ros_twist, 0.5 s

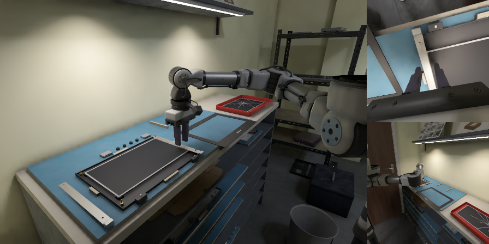R 701 -43 51, 0 0 -100, 12 99 0, 30. Base. Camera 345 513 376, 49 -79 -36, -85 -52 -2

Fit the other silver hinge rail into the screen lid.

twist: {linear: {x: 0.030, y: 0.256, z: 0.014}, angular: {x: 0.00, y: 0.02, z: 0.00}}
gripper: {position: 0.030}
cmd_vel: {linear: {x: 0.000, y: 0.000}, angular: {z: 0.000}}
